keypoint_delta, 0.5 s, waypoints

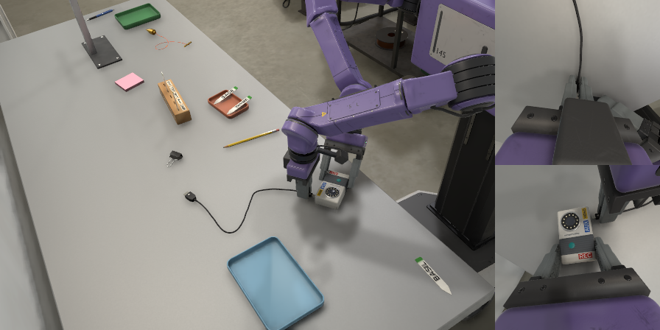R 138 841 782, -29 74 -61, -90 0 44, 64. L 53 843 753, 0 100 0, 44 1 90, 10. Camera 862, -7 70 71, 99 11 0

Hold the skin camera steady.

R500500500492500504508500496 L507499497497500489506500507
